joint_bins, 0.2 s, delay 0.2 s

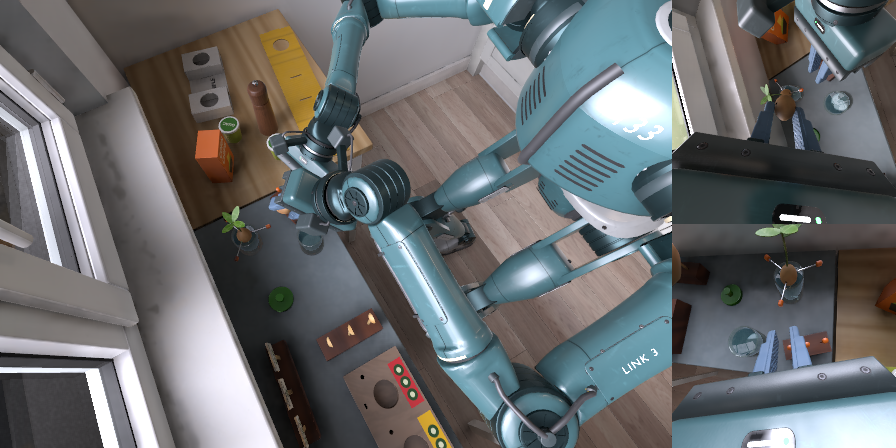R joints 56 49 -67 117 -137 66 -137, 510 -140 86, 58 26 -77, 41 -91 0, 18. L joints 74 16 -67 100 -127 75 -46, 521 -73 200, 49 -45 -74, -65 38 -66, 27. Torso joints 246. Base. Camera 520 186 717, -11 -37 -92, -94 35 -2

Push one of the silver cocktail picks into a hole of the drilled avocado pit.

122 129 125 126 122 122 129 41 128 128 128 128 128 128 128 0 128 128 128 128
